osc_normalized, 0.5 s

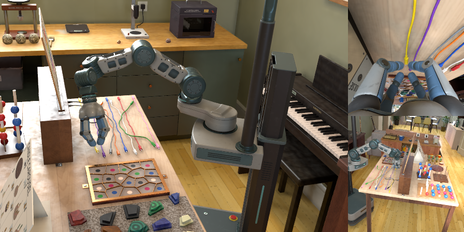R 543 282 45, -29 40 -87, -93 9 35, 23, tips 0 -21 158, 21 0 158, 0 21 158, -21 0 157. Base. Camera 37 1670 925, 12 -88 -45, -98 -17 7

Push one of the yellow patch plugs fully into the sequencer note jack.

[0.003, -0.002, -0.093, -0.005, -0.005, 0.021, 0.71, 0.000, 0.000, 0.000, 0.000, 0.000, 0.000, 0.000, 0.000, 0.000, 0.000, 0.000, 0.000, 0.000, 0.000, 0.000]
